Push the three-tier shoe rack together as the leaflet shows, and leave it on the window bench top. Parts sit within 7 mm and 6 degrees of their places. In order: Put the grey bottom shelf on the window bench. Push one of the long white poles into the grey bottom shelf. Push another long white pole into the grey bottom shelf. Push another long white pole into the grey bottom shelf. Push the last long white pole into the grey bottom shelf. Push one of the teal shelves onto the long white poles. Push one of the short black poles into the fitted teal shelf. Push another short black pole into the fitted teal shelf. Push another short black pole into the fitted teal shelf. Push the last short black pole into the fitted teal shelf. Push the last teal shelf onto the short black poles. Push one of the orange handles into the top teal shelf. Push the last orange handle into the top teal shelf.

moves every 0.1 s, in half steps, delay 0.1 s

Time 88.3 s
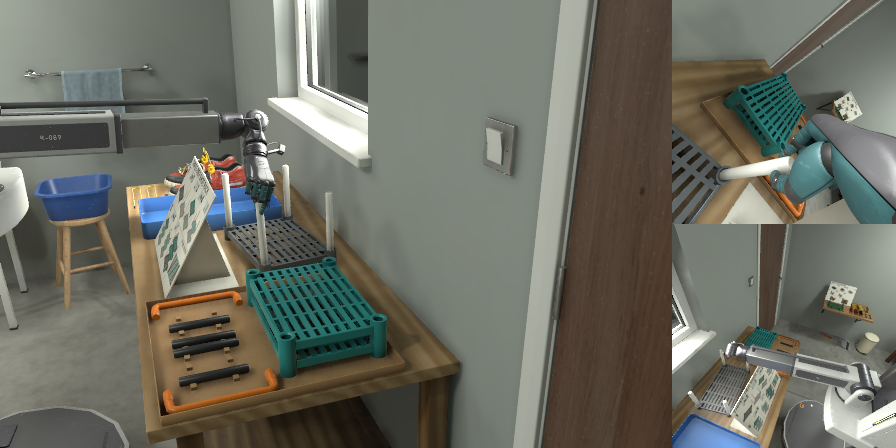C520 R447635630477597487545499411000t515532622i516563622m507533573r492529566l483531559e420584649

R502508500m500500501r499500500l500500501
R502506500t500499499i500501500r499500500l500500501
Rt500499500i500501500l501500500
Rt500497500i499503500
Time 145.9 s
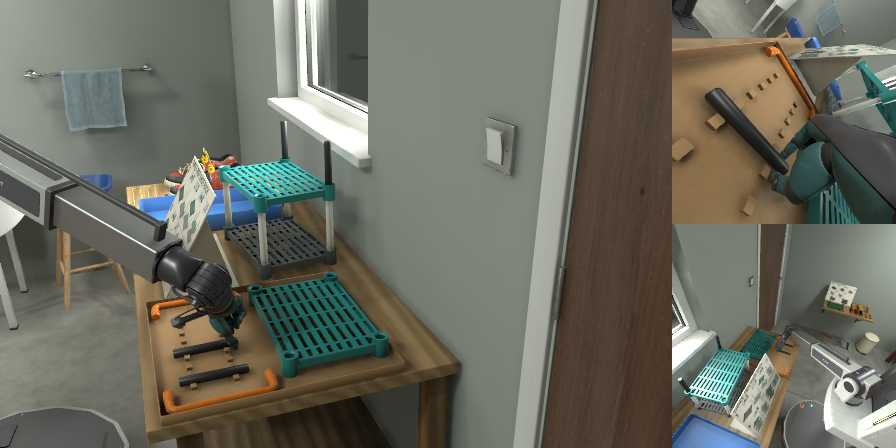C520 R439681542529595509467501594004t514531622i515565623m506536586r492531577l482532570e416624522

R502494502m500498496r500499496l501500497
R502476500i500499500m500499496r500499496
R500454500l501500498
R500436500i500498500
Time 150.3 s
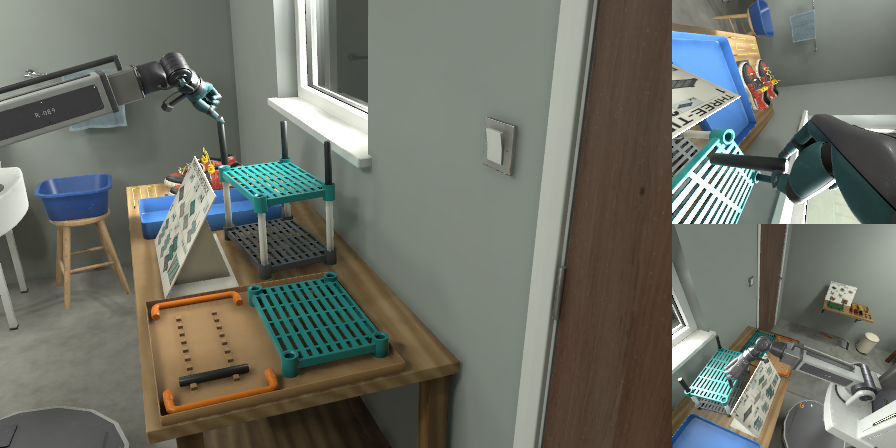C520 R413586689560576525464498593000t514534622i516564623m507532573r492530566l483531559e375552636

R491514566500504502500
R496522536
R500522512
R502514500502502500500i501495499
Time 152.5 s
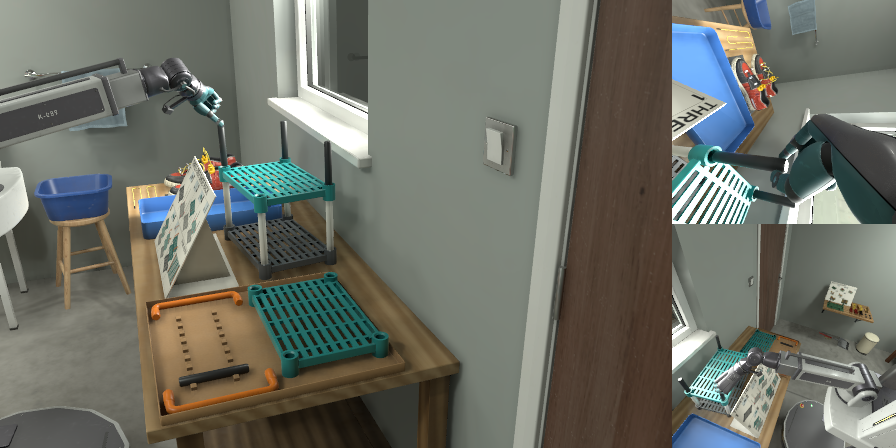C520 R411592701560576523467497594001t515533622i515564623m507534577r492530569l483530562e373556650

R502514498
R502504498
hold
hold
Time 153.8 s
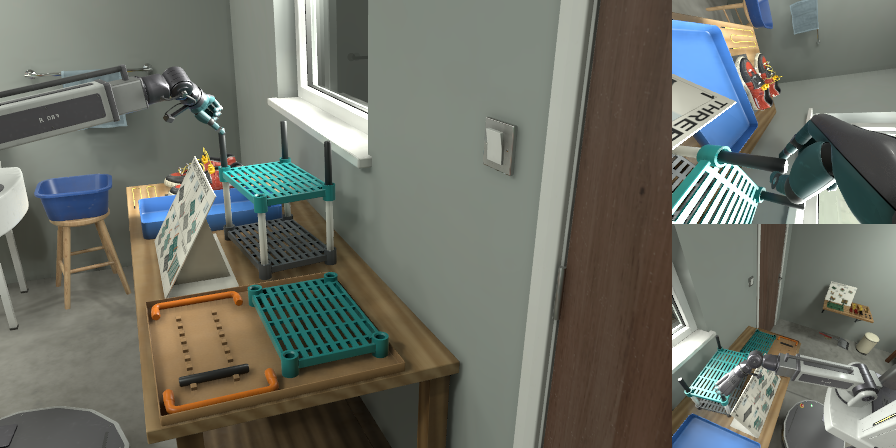C520 R411598701560576523467497594003t514532622i515566623m507534577r492530570l482530562e373561649

Rt500493499i499506500m500501503r500500502l500501502
Ri500504500m500501505r500500504l501500504
R502500498t501496500i500502500m500502507r500501506l501500505
Rm500501506r499501506l501500505
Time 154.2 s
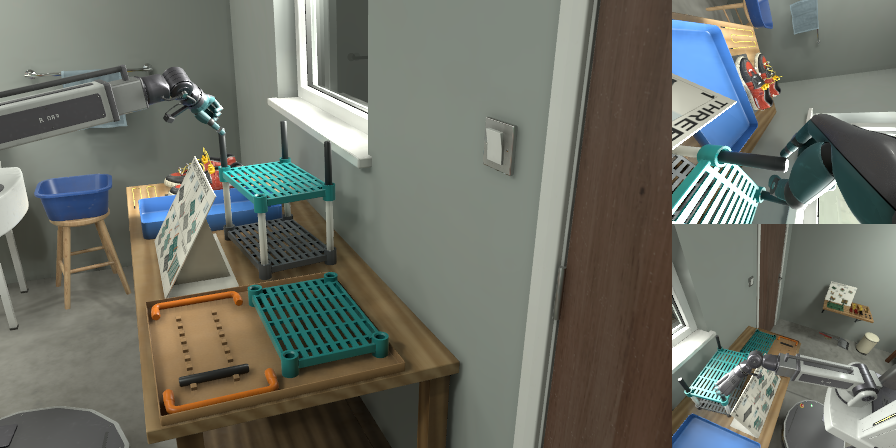C520 R411598701561576523467497594012t514526622i515570623m507534580r492530572l482531564e373561649

R502498498m500501505r499501503
R502488498r500501502l500501502
R504476494t500503500i500499500m499501502r500501501l500502503
R508464478502506506500t500501500i500497500
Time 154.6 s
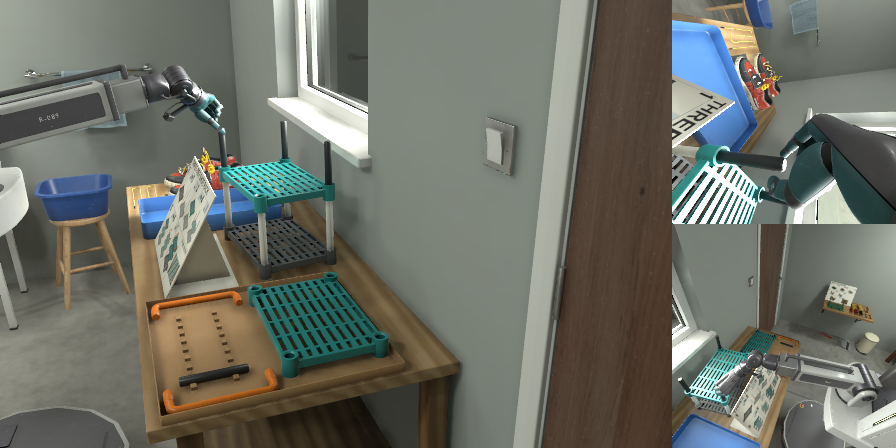C520 R411596700560576523467497594013t515525622i515570623m507536586r491531577l482531568e373560649

R513456456504514514500t501509498i501492499m500500499r500500499l500501501
R525458426508526522500t500502500i500499500m500501500r500499500l500501501
R533466400510536530500t500502500i500498500
R536472382512542534500t500509497i501490498m500499498r500499497l500500499
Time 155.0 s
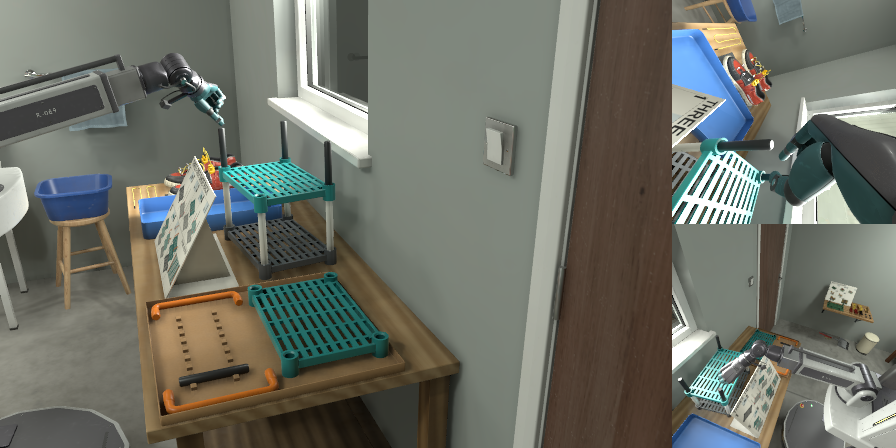C520 R414589691555581519478492597005t516531621i516565623m506536586r491531578l482532570e375553642

R540476375512544536500t500499500i499500500m500500501r500500499l500500501
R540476375512544538500i500502500m500500501
R540476375512544538500
R540478375512544536500
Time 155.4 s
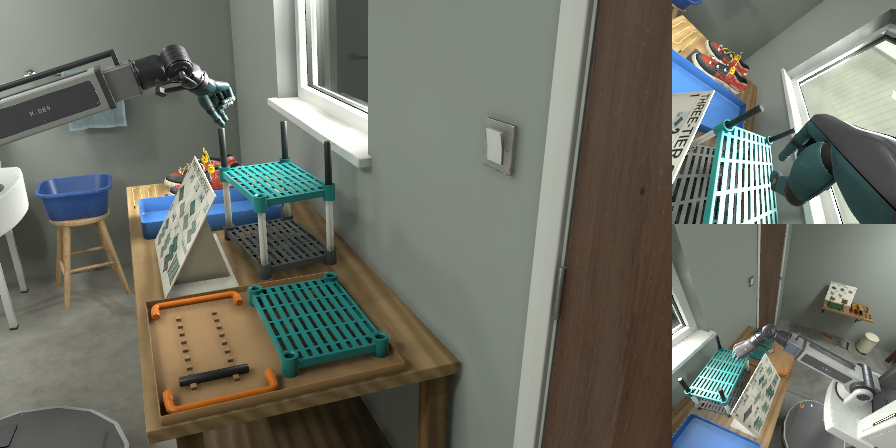C520 R421583665537592513513481597003t516532621i515564622m506536586r491531578l482532570e380547623

R540480375510544536500
R540486375510544534500
R538494375510546532500
R536514378508546526500
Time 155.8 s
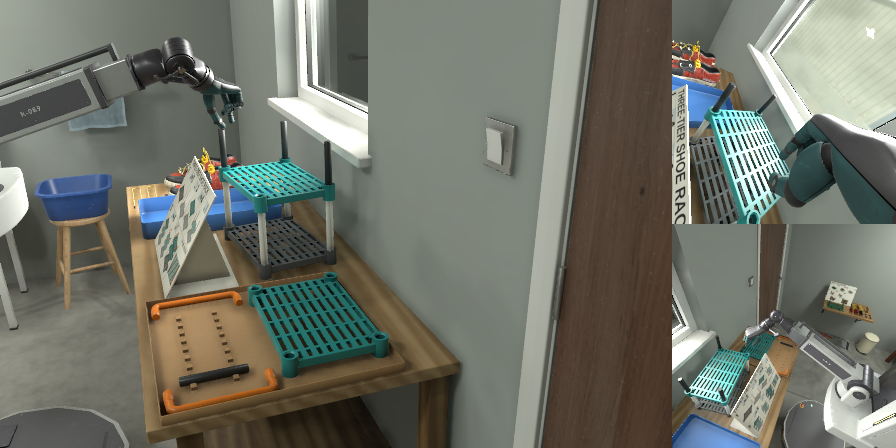C520 R429579636514598514552480583007t515529622i515566622m506537587r491531578l482532570e386543603

R534534380504548518500
R530548382502548514500
R528556382500548512500
R529558384500548510500
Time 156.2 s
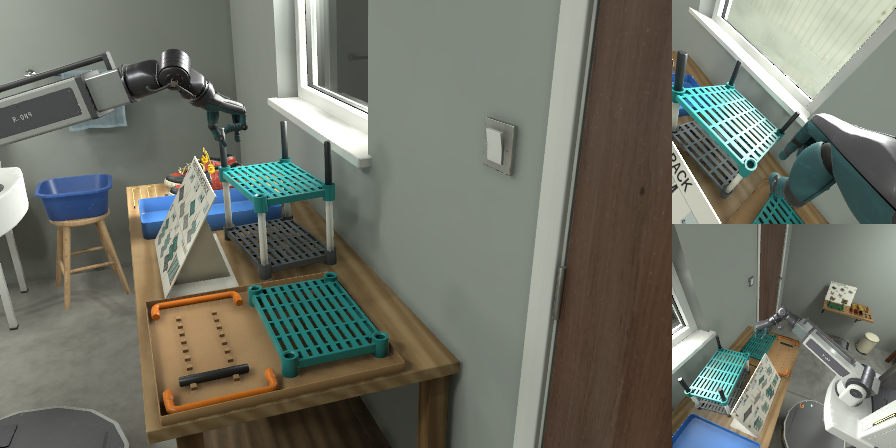C520 R434585614506599516577485562007t515529622i515566622m506537587r491531578l482532570e389546586

R529560386500548510500
R523562386500548510500
R513566392498550508500
R499574396494552504500
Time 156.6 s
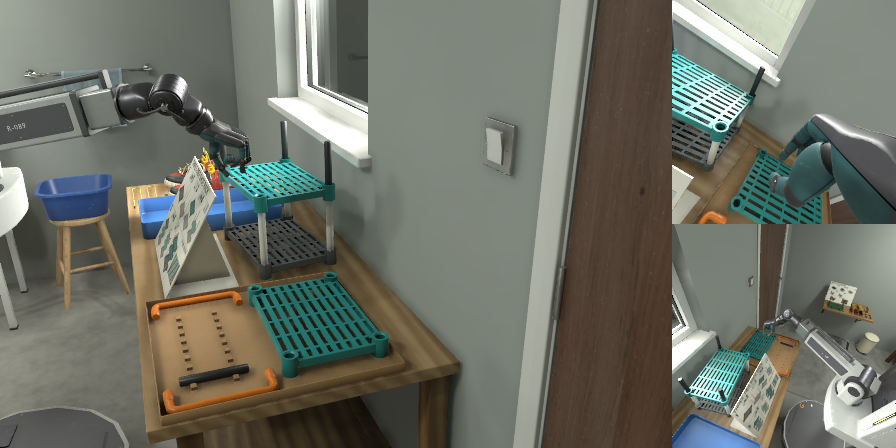C520 R440599586503599516596492527007t515529622i515566622m506537587r491531578l482532570e389555572

R487580400492552502500
R479584402490552502500
R477584404490552502500
R477586404492554502500
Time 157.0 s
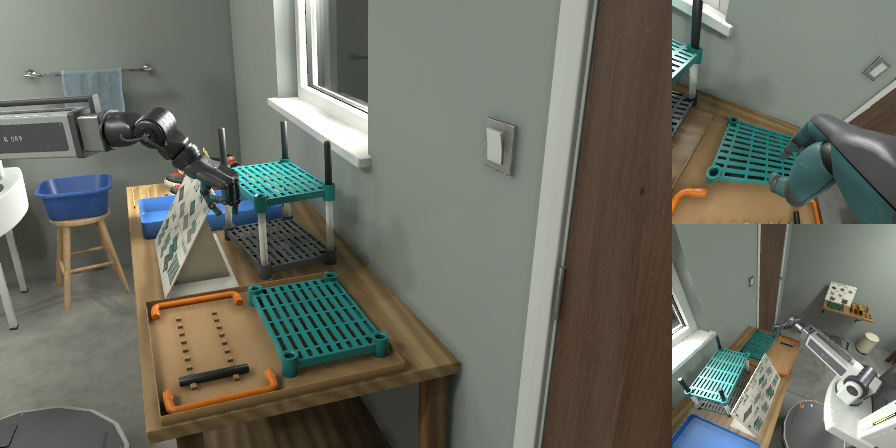C520 R436616565506599510599495490007t515529622i515566622m506537587r491531578l482532570e382567565

R477586406492554502500
R477586404492554504500
R477586404494554504500
R479584404496552504500
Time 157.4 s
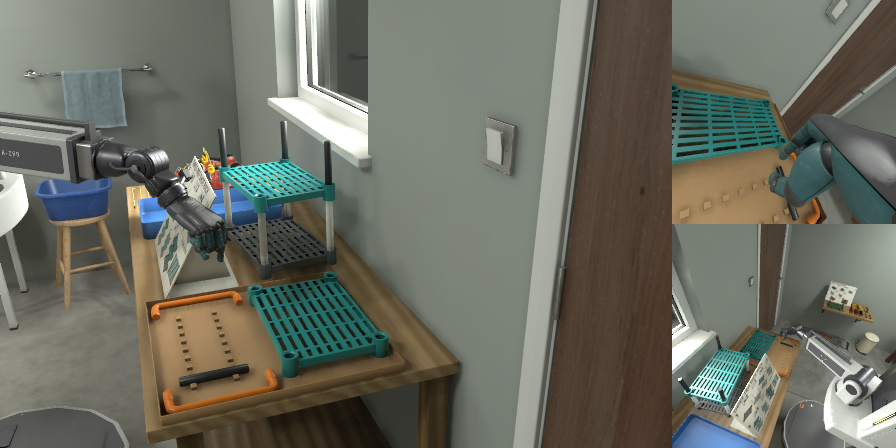C520 R431634544507600504588496452007t515529622i515566622m506537587r491531578l482532570e378581560

R479586404496552506500
R477586404496554506500
R479586406498554506500
R479586408498552506500
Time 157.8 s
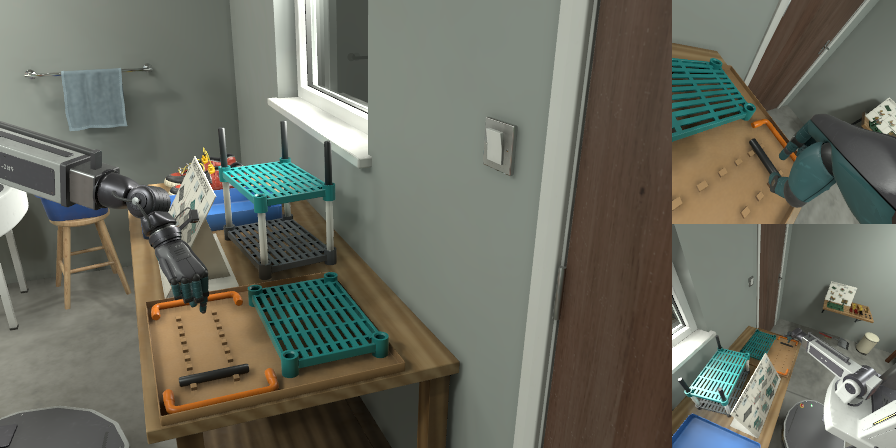C520 R426649526505600501567498425007t515529622i515566622m506537587r491531578l482532570e380595552

R481586414498548508500
R485582436500536506500
R491574460500522504500
R498556482498510502500
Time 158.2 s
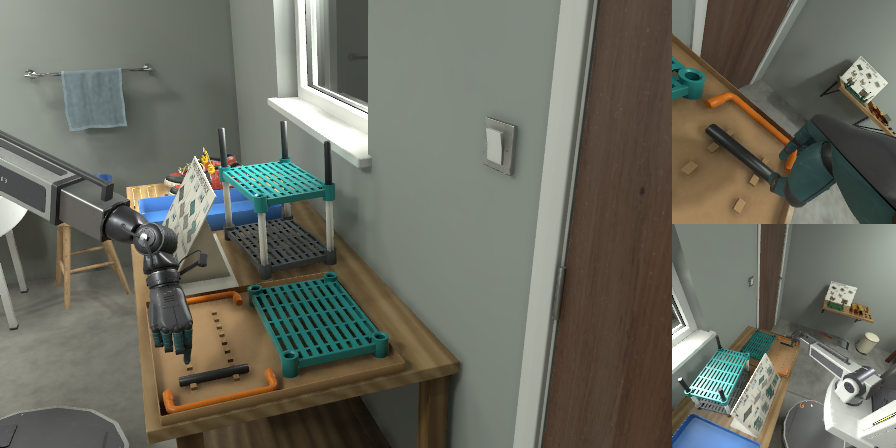C520 R422669507501600501537501407007t515529622i515566622m506537587r491531578l482532570e386609542

R500536494
R502516500
hold
R502502502
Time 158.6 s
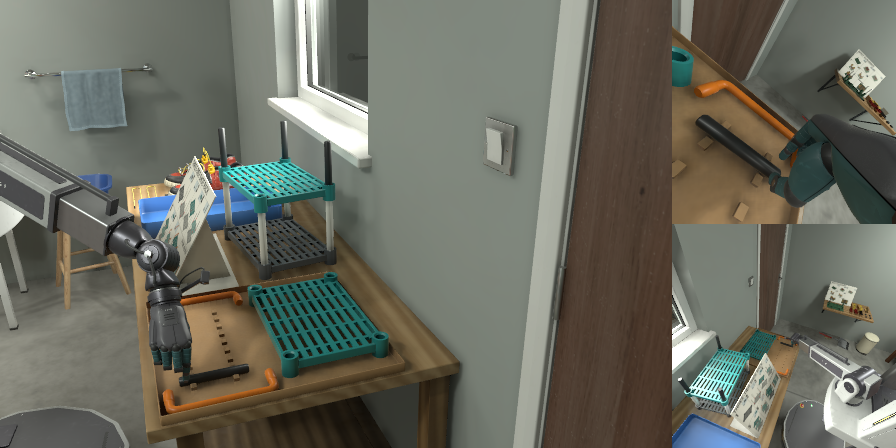C520 R421676506500600500534500406007t515529622i515566622m506537587r491531578l482532570e387617540

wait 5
R500500502
hold
hold
hold
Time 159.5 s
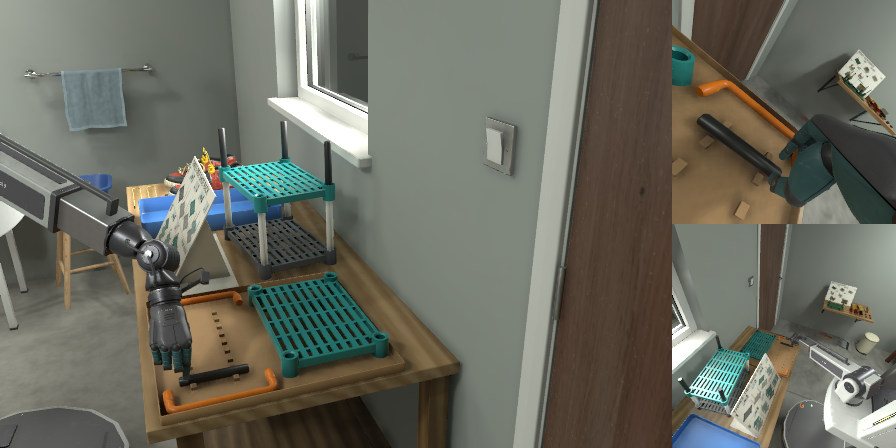C520 R421676506500600500534500406007t515529622i515566622m506537587r491531578l482532570e387617541

R500504500500502500500
R498508500
R498514500502502502500
R500518500
R502520500500500500500
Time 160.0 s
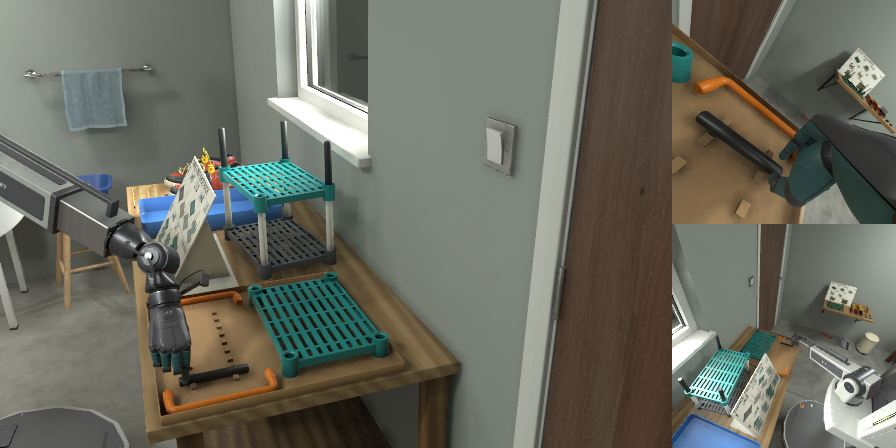C520 R421677506500600500533500406007t515529622i515566622m506537587r491531578l482532570e387618540

R502518500
R502514502
R500510502
hold
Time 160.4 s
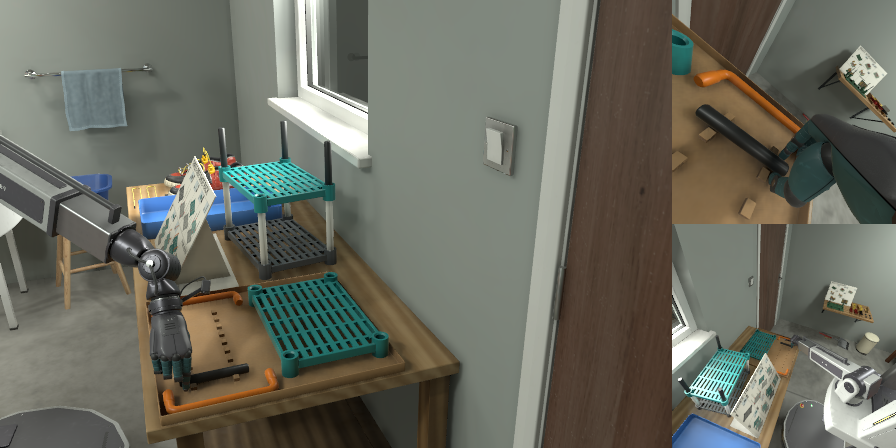C520 R421681506500600500533500406007t515529622i515566622m506537587r491531578l482532570e388621540

Rt500502501i500501501
Rt499503501i500499500
hold
Rt499504500i500497499
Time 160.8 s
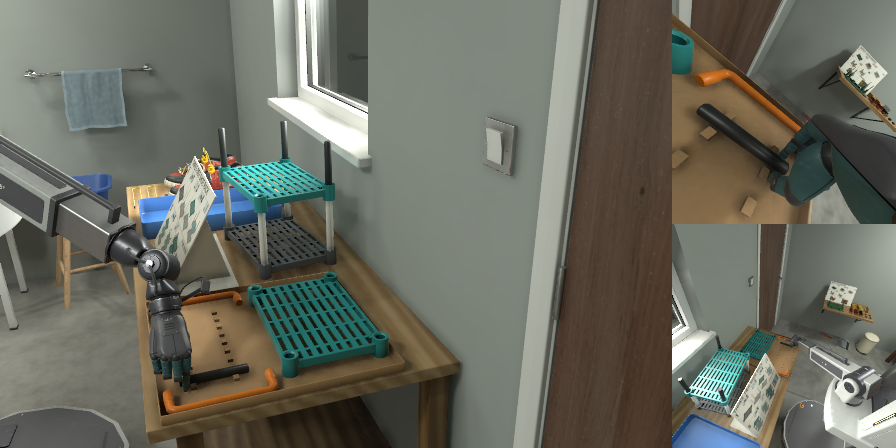C520 R421681506500600501533501406006t516530622i515567623m506537587r491531578l482532570e387621540

Rt499505500i500498500
Ri500499500
Rt500503499i500502501m500499499l501500500
R502508498t500504498i500501500m500498496r500499497l501500498
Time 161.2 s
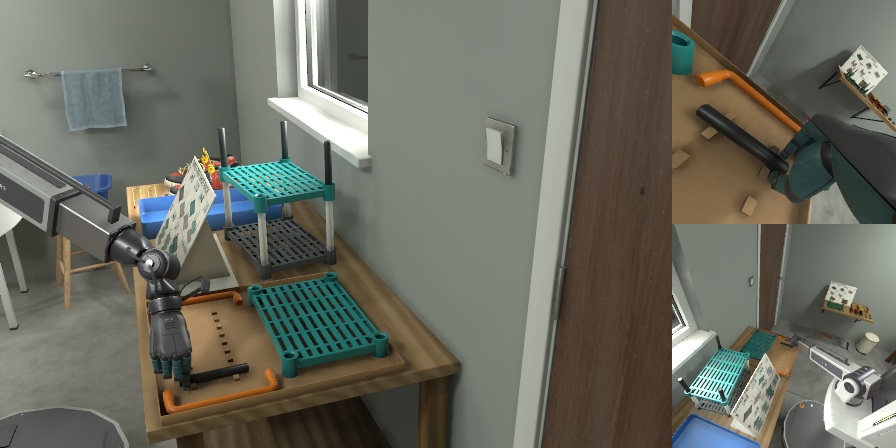C520 R421681506500600501533501406004t515532623i515565623m506537587r491531578l482532570e388621540

R502504498t500507498i500497500r500499496l501499497
R502496498m500498496r500499496l501499497
R502480498m500499496r500499496l501500497
R502456500l501500498
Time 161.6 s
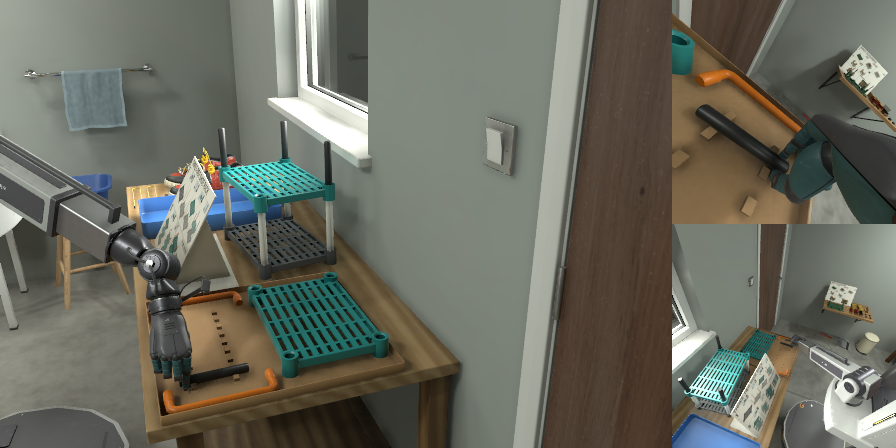C520 R421681506500600501533501406002t515533622i515565623m506535583r492530575l482531567e387621540

R502436500r500500497
R500424500l501500499
R500418500m500500499r500500498
R502416502
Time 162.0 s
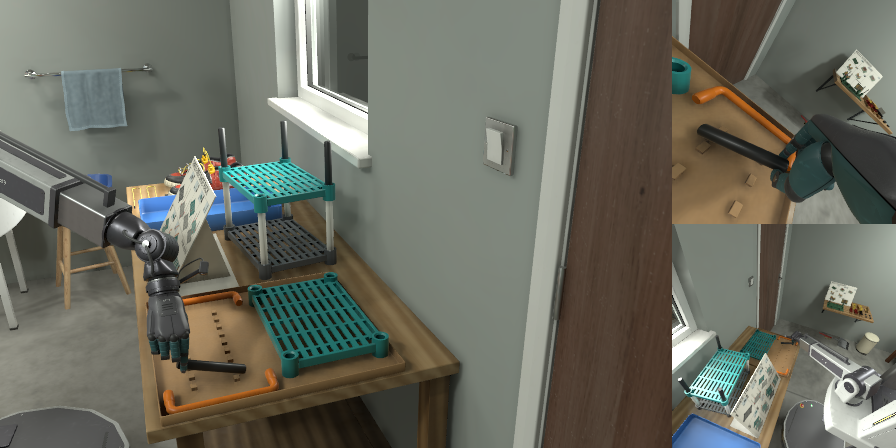C520 R421668506500600500533500406001t515534622i515566623m506534580r492530573l482531565e387610540

R502416502
R502418500
R502432500
R502454500
